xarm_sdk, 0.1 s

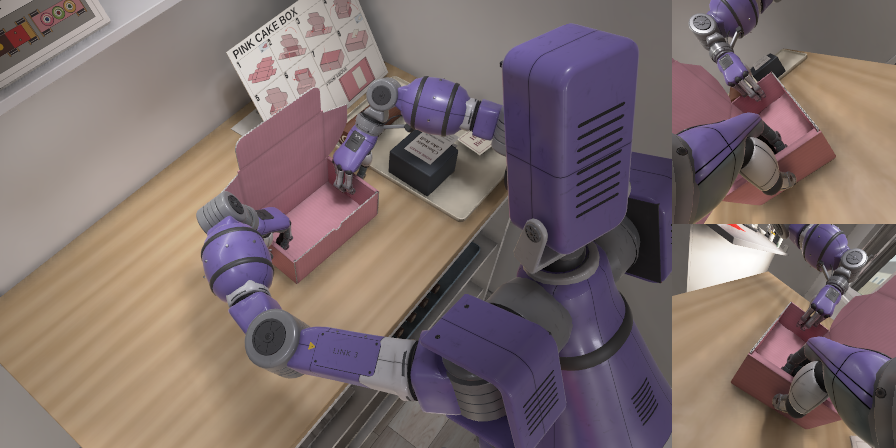R 584 -120 54, 0 3 -100, 0 100 3, 11, tips 16 33 124, 23 59 124, 6 59 123, -11 44 55. L 584 124 50, 0 5 -100, 1 100 5, 11, tips 15 -30 124, 23 -56 124, 5 -56 124, -10 -44 54. Base. Camera -63 572 1178, 43 -42 -80, -72 -70 -2
right.set_servo_cartesian([584.3, -119.7, 54.0, 178.0, 0.2, 179.7])
right.set_gripper_position(97)
right.move_thumb(15.6, 33.1, 123.7)
right.move_index(23.0, 59.1, 123.9)
right.move_middle(6.2, 59.2, 123.5)
right.move_ring(-10.6, 43.8, 55.3)
left.set_servo_cartesian([584.0, 123.7, 49.7, 177.1, 0.2, 179.7])
left.set_gripper_position(97)
left.move_thumb(15.1, -30.1, 124.4)
left.move_index(22.6, -56.1, 124.0)
left.move_middle(5.5, -55.8, 123.6)
left.move_ring(-10.1, -43.6, 54.5)
base.move(0.0, 0.0, 0.0)

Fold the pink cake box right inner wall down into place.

right.set_servo_cartesian([584.2, -119.7, 62.0, 178.1, -0.1, 179.6])
right.set_gripper_position(110)
right.move_thumb(15.6, 32.1, 123.7)
right.move_index(23.0, 59.4, 123.9)
right.move_middle(6.2, 60.4, 123.6)
right.move_ring(-10.6, 43.7, 55.9)
left.set_servo_cartesian([583.9, 125.1, 56.7, 177.1, -0.2, 179.8])
left.set_gripper_position(162)
left.move_thumb(15.1, -27.6, 124.6)
left.move_index(23.6, -62.1, 125.0)
left.move_middle(5.5, -61.8, 124.6)
left.move_ring(-10.1, -40.6, 61.5)
